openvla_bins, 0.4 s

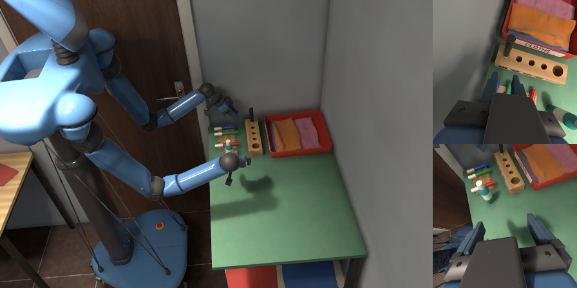R 94 73 1771, 19 1 98, 98 3 -19, 94. L 100 -150 2052, 65 48 59, 15 68 -72, 32. Base. Camera 2217, -11 -71 -69

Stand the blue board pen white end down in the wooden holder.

128 128 128 128 128 128 254 122 129 132 124 102 167 87 128 128 128
